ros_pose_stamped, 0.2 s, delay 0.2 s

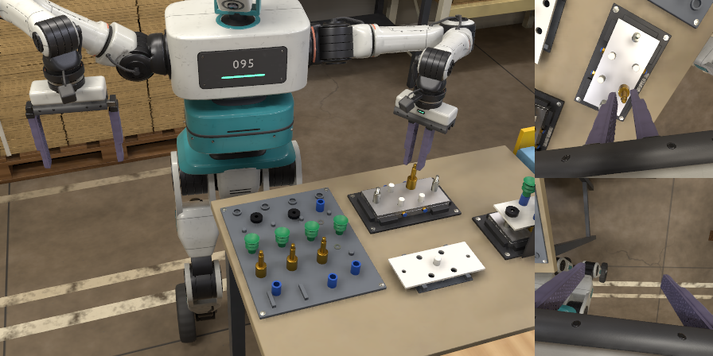R 369 -348 256, 0 0 -100, 0 -100 0, 128. L 306 385 108, 1 -1 -100, -74 -67 0, 23. Base. Camera 1365 -159 991, -76 14 -64, 17 99 1
right_pose: {position: {x: 0.3694, y: -0.3481, z: 0.2560}, orientation: {x: -1.000, y: 0.000, z: 0.000, w: 0.000}}
right_gripper: {position: 0.1280}
left_pose: {position: {x: 0.3059, y: 0.3847, z: 0.1085}, orientation: {x: 0.914, y: -0.405, z: 0.004, w: 0.001}}
left_gripper: {position: 0.0227}
base: {forward: 0.0000, left: 0.0000, turn_left: 0.000}

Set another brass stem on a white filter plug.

right_pose: {position: {x: 0.3698, y: -0.3483, z: 0.2557}, orientation: {x: -1.000, y: 0.000, z: 0.000, w: 0.000}}
left_pose: {position: {x: 0.3538, y: 0.3148, z: 0.1152}, orientation: {x: 0.914, y: -0.405, z: 0.001, w: 0.002}}
base: {forward: -0.0001, left: -0.0001, turn_left: 0.000}
